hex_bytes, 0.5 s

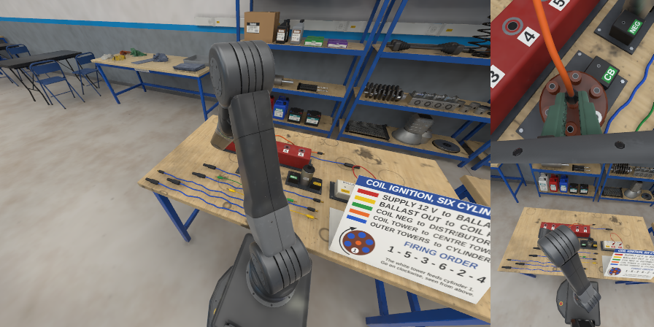R 58 538 616, 56 81 16, 31 -2 -95, 13. Base. Head 22 44. Camera 658, 0 70 72, 100 0 0

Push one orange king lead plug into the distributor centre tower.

7F480181D809822806FF8800800800800800
